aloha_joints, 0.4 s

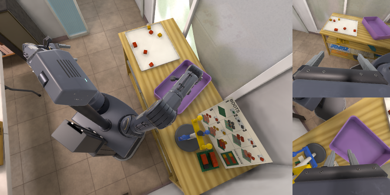R joints -20 10 -30 96 -13 76 52, 402 -310 280, -5 5 -100, 84 54 -1, 40. L joints 70 -16 -16 115 42 85 56, 218 424 317, 71 -34 -62, -43 -91 0, 110. Torso joints 522. Base. Camera -43 -319 1156, 31 18 -94, 55 -83 2
[1.217, -0.286, -0.276, 2.013, 0.728, 1.488, 0.977, 1.00, -0.352, 0.172, -0.516, 1.667, -0.225, 1.331, 0.906, 0.37, 0.522, 0.000, 0.000, 0.000]

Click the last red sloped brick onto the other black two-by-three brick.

[1.217, -0.285, -0.276, 2.012, 0.728, 1.488, 0.977, 1.00, -0.365, 0.498, -0.420, 1.494, -0.121, 1.225, 0.888, 0.37, 0.522, 0.000, 0.000, 0.000]
